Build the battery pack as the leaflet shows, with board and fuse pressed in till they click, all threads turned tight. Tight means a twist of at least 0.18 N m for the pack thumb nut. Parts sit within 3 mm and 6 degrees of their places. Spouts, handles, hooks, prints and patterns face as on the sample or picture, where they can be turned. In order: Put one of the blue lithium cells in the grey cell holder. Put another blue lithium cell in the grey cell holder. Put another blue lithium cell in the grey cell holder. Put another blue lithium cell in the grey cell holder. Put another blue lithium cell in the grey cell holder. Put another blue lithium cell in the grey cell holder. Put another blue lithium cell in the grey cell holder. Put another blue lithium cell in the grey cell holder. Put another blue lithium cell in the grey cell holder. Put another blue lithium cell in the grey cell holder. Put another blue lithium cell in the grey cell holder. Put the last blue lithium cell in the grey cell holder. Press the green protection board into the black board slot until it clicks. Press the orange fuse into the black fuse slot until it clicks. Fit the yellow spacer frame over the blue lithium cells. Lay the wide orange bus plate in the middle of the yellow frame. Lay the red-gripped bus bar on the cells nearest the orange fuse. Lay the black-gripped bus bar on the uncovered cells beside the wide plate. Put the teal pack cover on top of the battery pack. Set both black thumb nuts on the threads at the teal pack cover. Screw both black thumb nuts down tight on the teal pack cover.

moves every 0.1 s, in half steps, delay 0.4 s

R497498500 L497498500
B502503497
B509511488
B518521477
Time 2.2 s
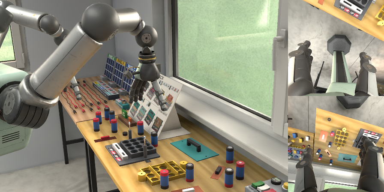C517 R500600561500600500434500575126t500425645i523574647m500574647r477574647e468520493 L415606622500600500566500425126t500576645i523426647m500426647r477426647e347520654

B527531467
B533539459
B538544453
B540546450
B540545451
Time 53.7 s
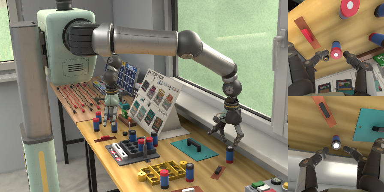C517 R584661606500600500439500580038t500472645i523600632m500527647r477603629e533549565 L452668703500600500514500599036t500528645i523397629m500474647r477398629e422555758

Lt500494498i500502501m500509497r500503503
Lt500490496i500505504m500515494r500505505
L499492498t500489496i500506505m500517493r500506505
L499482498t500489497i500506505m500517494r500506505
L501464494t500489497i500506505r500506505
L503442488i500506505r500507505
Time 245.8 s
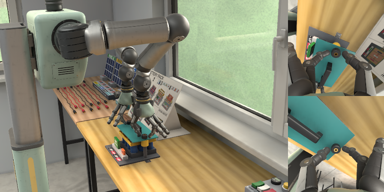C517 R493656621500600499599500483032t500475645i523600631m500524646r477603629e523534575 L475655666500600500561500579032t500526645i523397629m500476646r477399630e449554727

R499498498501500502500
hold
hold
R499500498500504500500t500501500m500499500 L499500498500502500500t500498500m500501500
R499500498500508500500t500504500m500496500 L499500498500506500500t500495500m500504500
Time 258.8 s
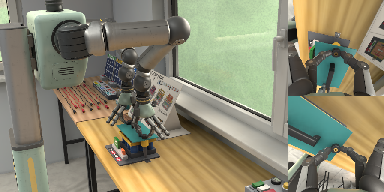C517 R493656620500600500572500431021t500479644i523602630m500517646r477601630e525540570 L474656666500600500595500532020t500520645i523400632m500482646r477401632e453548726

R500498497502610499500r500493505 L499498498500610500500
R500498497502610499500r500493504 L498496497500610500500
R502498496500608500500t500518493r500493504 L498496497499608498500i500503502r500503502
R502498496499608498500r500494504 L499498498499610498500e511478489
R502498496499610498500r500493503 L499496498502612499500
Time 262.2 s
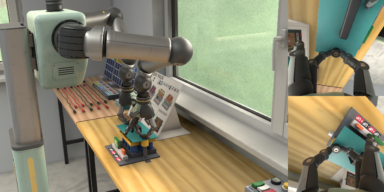C517 R493656621500600500412500548020t500481644i523586642m500519646r477577645e525554562 L475656666500600500417500445020t500520645i523413641m500482647r477413641e458536720

R499500498500398500500t500496500i500503498m500502499r500505498e501476512 L499498498500398500500t500504499m500496499
R498498501500394500500t500496500i500504497r500504498 L497498500500394500500t500504500
R497498500500394500500i500504498m500502500 L497500500500394500500i500498499m500497500r500498499
R497498500500394500500i500507495r500508496 L499500498500394500500i500492494r500492494e493518508
R497498500500396500500i500511492r500514492e501474512 L498498497500396500500i500493495
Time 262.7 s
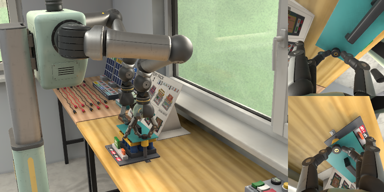C517 R493656620500600500400500497025t500479644i523583644m500522646r477579645e526551564 L475655665500600500456500410025t500522644i523413641m500479647r477413641e457540722

R499498498500394500500t500499500i500511492r500516490 L498498497500394500500i500489491r500489491
R499498498500394500500i500511492r500512491 L499498498500394500500i500489491r500489491
R497500500500394500500i500507494r500508493e498476517 L497500500500394500500r500489491
R497498500500394500500i500504496r500505495 L499498498500394500500i500494495r500493494
R497496500500394500500i500503498r500504497 L499498498500394500500i500494495r500494495e494514505
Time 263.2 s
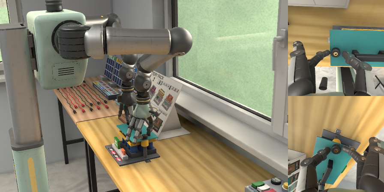C517 R493656621500600500448500414030t500476644i523593637m500524646r477591638e525544568 L475655665500600500551500414031t500525644i523409639m500476646r477410639e454545724

R497498500501394502500 L499498498500396500500i500496496r500497498
R499500498500396500500 L499498498500396500500i500496496r500496496
R500498500500396500500e498492507 L499498498500394500500r500497497
R497498500500394500500 L499500498500394500500e494512505
R499498498500394500500 L497500500500394500500
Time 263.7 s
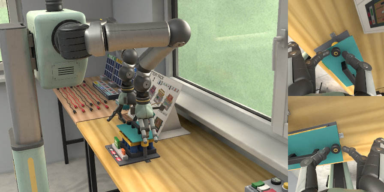C517 R493656621500600500544500410031t500475644i523600632m500524646r477602629e525538572 L475655665500600500600500497031t500525644i523400632m500476646r477401633e452550726

R499498498500402500500 L499498498500402500500
R498500497500440500500 L498498497500440500500
R499498498500478500500 L499498498500478500500
hold
hold
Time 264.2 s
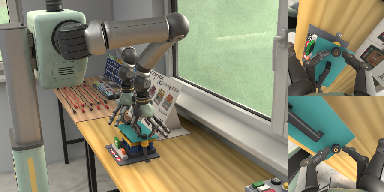C517 R493656621500600500599500488031t500475644i523603629m500524646r477603629e523533576 L475655665500600500557500582031t500525644i523398629m500476646r477398629e449554727

hold
L499498498
hold
L499500498
hold
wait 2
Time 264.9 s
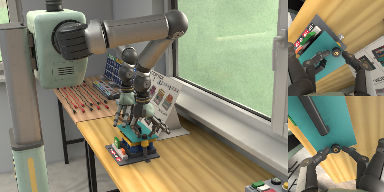C517 R493656621500600500600500506031t500475644i523603629m500524646r477603629e523532576 L475655665500600499541500591031t500525644i523398629m500476646r477397629e449555727

R499500498500504500500t500502500m500497500 L499500498500504500500t500498500m500503500
R497500500500508500500t500504500m500496500 L499500498500508500500t500496500m500504500
R497498500500514500500 L497500500502514499500m500504500
R499498498500522500500m500496500 L497500500502524499500t500496500m500504500
R499500498500538500500t500504501m500496501 L499500498500540500500t500496500m500504500
R499500498502552499500t500499500m500501500 L499498498500552500500t500501500m500504500e506486498
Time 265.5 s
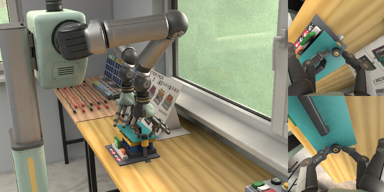C517 R493656621500600499600500504029t500476644i523603629m500523646r477603629e523533576 L475656665500600499543501590030t500524644i523398629m500477646r477397629e449555727

R499498498502558499500t500509497i500497502m500485494r500499501 L499498498500556500500t500496499i500501501m500508498r500501501
R498500497500560500500t500519492i500494505m500470485r500496504 L500498497500558500500t500485495i500504503m500523490r500505504
R499500498500560500500t500527487i500494505m500461477r500493506 L499500498500560500500t500475489i500506505m500536480r500506505
R499498498500558500500t500525488i500494505m500463479r500492506 L499498498500560500500t500474487i500506505m500538477r500506505
R499498498500558500500t500526487i500494505m500463478r500493505 L499498498502560499500t500473487i500506505m500539477r500506505
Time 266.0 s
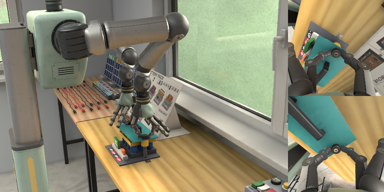C517 R493656621500600500596500471024t500478645i523603629m500520647r477603629e524536574 L474656666500600500571500570024t500522645i523398629m500481647r477397629e450553727

R499498498500560500500i500493505r500494505 L499498498502560499500i500506505r500506505
R499498498500560500500i500493504r500493504 L499496498500558500500i500507505r500507505e506484498
R499496498500560500500i500493504r500493504 L499498498500558500500i500507504r500507504
R499496498500560500500i500493504r500493504 L499498498500560500500i500507504r500507504
R499498498500560500500i500493504r500493504 L499496498500560500500i500507504r500507504
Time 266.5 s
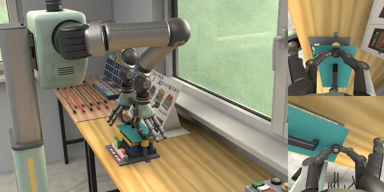C517 R493656621500600500565500424019t500481644i523594636m500517645r477593637e525540571 L475656666500600500598500521019t500519644i523405635m500483646r477405635e451551726

R499498498502558499500i500493504r500493504 L499498498500560500500i500507504r500507504
R500496497502556499500i500493503 L499498498500558497500i500507504r500507504
R499496498500542500500 L499496498500544497500i500507503
R499498498500526500500 L499498498500528500500
R499498498500520500500 L499498498500522500500
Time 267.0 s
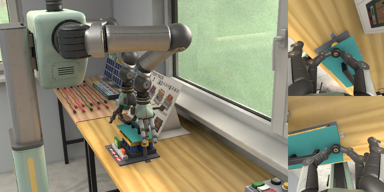C517 R493656621499600500514500401019t500481644i523584642m500517645r477584643e525545568 L475656666499600500594501467018t500519644i523415641m500483646r477415642e453548725

R499498498500494500500 L499498498500494500500
hold
hold
hold
hold
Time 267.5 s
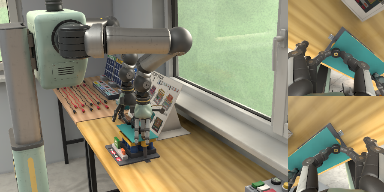C517 R493656621499600500484500401019t500481644i523578645m500517645r477580645e525546567 L475656666500600500580500440019t500519644i523423645m500483646r477421645e453548725

R499498498500502500500
R499498498500506500500
R499498498500514500500
R499498498502524499500
R499498498502538499500
R499498498500548500500
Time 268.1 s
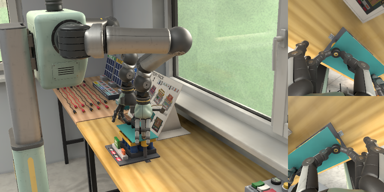C517 R493656621499600500488499401019t500481644i523578645m500517645r477580645e525546567 L475656666499600500584500445018t500519644i523423645m500483646r477421645e453548725

R499498498500554500500
R499498498500556500500
R499498498500554500500
R499498498500554500500
R500498497502556499500e499508493
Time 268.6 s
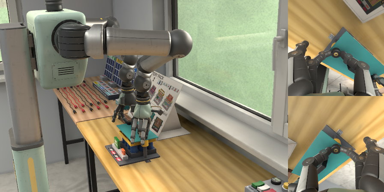C517 R492656621499600500453500412019t500481644i523578645m500517645r477580645e526549565 L475656666499600500584500445018t500519644i523423645m500483646r477421645e453548725

R500498497502554499500
R499498498500556500500
R500498497500554500500
R500498497500540500500
R500498497499526498500
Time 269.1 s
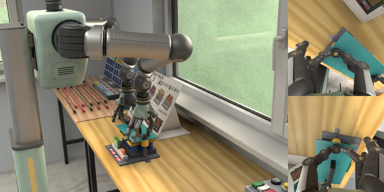C517 R492656621500600501416500446019t500481644i523578645m500517645r477580645e525552563 L475656666499600500584500445018t500519644i523423645m500483646r477421645e453548725

R500498497499520498500
R499498498500496500500 L499498498500500500500
hold
hold
hold
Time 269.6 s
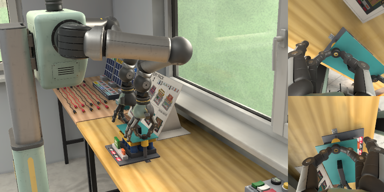C517 R492656621500600500403500477019t500481644i523578645m500517645r477580645e525554563 L475656666499600500584500445018t500519644i523423645m500483646r477421645e453548725

hold
Rt500517493m500474488r500499500 Lt500483493m500527487
R499496498t500504499m500493498r500499500 L499496498t500496499m500507498
Rt500499500m500500501r500501500 Lt500501500m500500501
R499494498m500500499r500501500 L499494498m500499500
R499484498t500499499m500500499 L499482498t500501499
R497472500m500500499e504468505 L499470498m500500499
R497456500t500496500i500503499m500503500r500503499e507442505 L496454501t500503500i500498499m500497499r500498499
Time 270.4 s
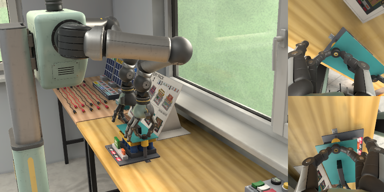C517 R492656621499600500404499471021t500480644i523578645m500519646r477579645e525554563 L475656666499600500584500445021t500520644i523423645m500481647r477421645e453548725

R498444497t500495501i500511495m500506501r500511494e504448499 L489444506t500506501i500489495m500494500r500490494
R495440491t500494501i500514492r500512493e505446491 L480442520i500486492r500484490
R495442481500500500500i500516490m500504501r500510494e502438486 L471450535t500505501i500483490r500483489
R493448462i500515490r500512491e501444469 L461460548i500485490m500498500r500487491
R490458442i500511492e503460445 L455470553i500488492r500491493
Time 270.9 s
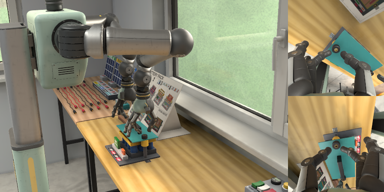C517 R493647621499600500404500472027t500477644i523581643m500521646r477584643e526544563 L474647666500600500584500445027t500523644i523420644m500478646r477419644e451541727

R489466430i500507495m500501500r500507494e501472433 L462480542
R489470430 L475486527i500497497r500497497
R493480445i500503497r500504496 L489494511i500498498r500498498
R496488465r500504496 Li500497497
R499494483r500504496
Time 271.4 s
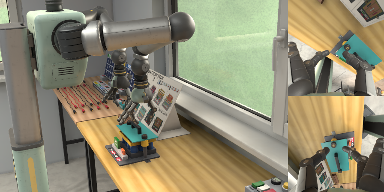C517 R491634609499600500404499472034t500473644i523600632m500525647r477599633e526532552 L465637678500600499584500445035t500527645i523399631m500475646r477400631e436535738

Ri500503497
hold
hold
hold
Rr500504496 L499498498
